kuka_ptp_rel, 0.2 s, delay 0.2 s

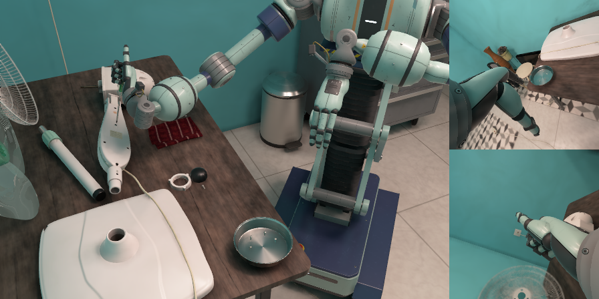R joints 47 36 -14 49 108 110 5, 484 -704 287, 4 -94 34, -100 -6 -6, 0, tips 68 94 80, 22 39 60, 5 37 58, -12 34 51. L joints 92 14 -81 107 56 -98 87, 518 -42 252, 0 0 -100, -100 0 0, 96, tips 15 12 123, 21 -106 124, 4 -106 125, -13 -107 122. Torso joints 348. Camera 1496 97 982, -71 -29 -64, -38 93 0

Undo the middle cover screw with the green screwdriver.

R: PTP_REL {A1 1.37, A2 -0.50, A3 -0.03, A4 -3.05, A5 -0.06, A6 -0.30, A7 1.57}
L: PTP_REL {A1 -0.03, A2 0.01, A3 -0.01, A4 -0.08, A5 -0.01, A6 0.07, A7 -0.06}
